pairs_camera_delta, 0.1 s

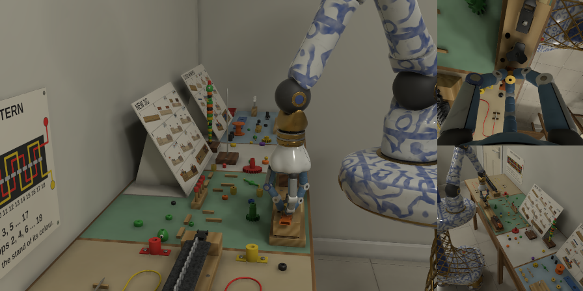R 154 136 1053, 0 95 31, 89 14 -43, 12, tips 0 -14 145, 13 7 145, -12 6 145. Base. Camera 503, -1 -96 -27

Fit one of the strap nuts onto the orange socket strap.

position x=+0 y=+1 z=+1 rotation rx=+0.1 ry=+9.3 rz=+2.7 grip=-12 thumb thumb_x=+0 thumb_y=+12 thumb_z=-6 index index_x=-15 index_y=-8 index_z=-8 middle middle_x=+15 middle_y=-10 middle_z=-9
